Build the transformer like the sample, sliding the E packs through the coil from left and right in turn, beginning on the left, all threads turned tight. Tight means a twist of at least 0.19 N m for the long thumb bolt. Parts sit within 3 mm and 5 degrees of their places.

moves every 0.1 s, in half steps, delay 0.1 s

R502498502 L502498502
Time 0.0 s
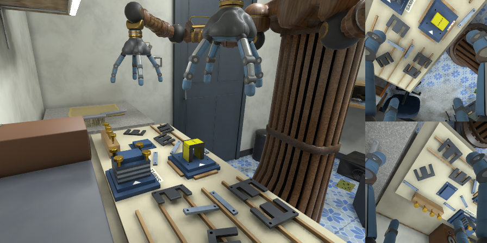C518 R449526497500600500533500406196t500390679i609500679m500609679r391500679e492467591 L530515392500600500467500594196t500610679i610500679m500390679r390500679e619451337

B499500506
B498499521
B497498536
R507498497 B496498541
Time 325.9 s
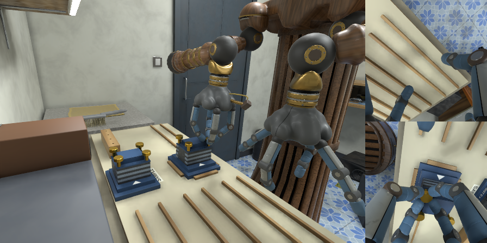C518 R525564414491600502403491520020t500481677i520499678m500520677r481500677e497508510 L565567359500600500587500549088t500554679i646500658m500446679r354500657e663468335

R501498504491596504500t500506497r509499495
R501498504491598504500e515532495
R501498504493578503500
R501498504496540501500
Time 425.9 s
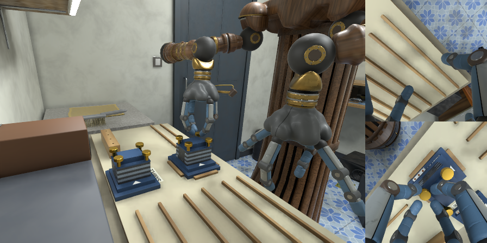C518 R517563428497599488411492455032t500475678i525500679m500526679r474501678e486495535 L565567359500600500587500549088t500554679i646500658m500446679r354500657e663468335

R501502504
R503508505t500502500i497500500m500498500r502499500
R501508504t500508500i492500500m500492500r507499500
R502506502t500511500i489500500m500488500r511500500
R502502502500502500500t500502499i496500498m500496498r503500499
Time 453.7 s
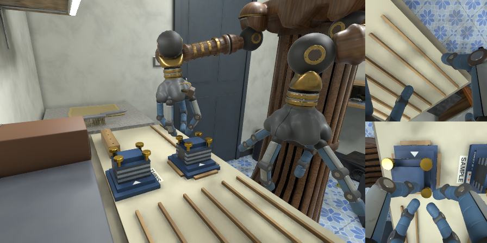C518 R498557419511599497405511530051t500463679i532507677m494534677r468496678e489497526 L565567359500600500587500549088t500554679i646500658m500446679r354500657e663468335

R455446544503506507500m505506502r493504501e486462530
R438462557502502511500e485470544
R433474562504500511500r498501500e487474544
R436476559504500509500e490478541
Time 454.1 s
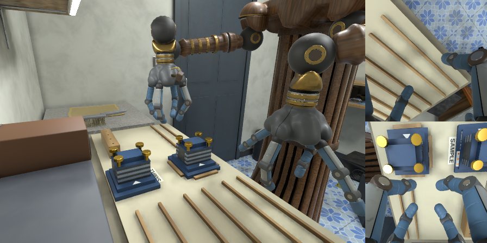C518 R486548430504600499405504532060t500460679i539501678m499540679r461500679e485490535 L565567359500600500587500549088t500554679i646500658m500446679r354500657e663468335

R453480544503500507500e493482525
R472488527501500504500m501500500
R489494514502500502500
R499496506502500502500
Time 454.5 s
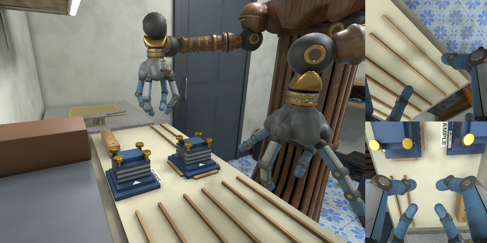C518 R478546437500600500405500532060t500460679i539501678m500540679r460500679e484487541 L565567359500600500587500549088t500554679i646500658m500446679r354500657e663468335

R502498502
hold
hold
hold
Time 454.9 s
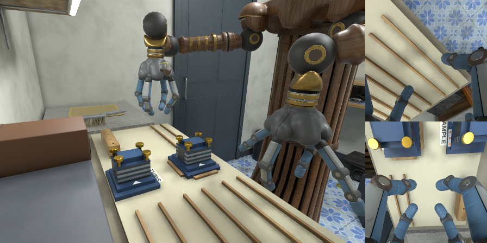C518 R478546437500600500405500532060t500460679i539501678m500540679r460500679e484487540 L565567359500600500587500549088t500554679i646500658m500446679r354500657e663468335

hold
hold
hold
hold
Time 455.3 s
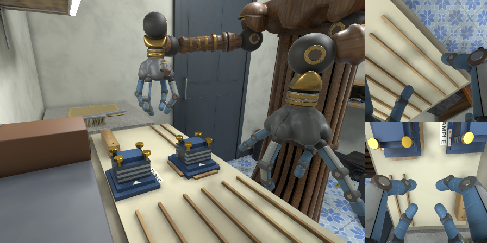C518 R478546437500600500405500532060t500460679i539501678m500540679r460500679e484487540 L565567359500600500587500549088t500554679i646500658m500446679r354500657e663468335

hold
hold
hold
hold
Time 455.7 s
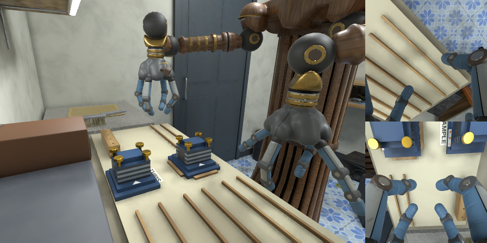C518 R478546437500600500405500532060t500460679i539501678m500540679r460500679e484487540 L565567359500600500587500549088t500554679i646500658m500446679r354500657e663468335

done
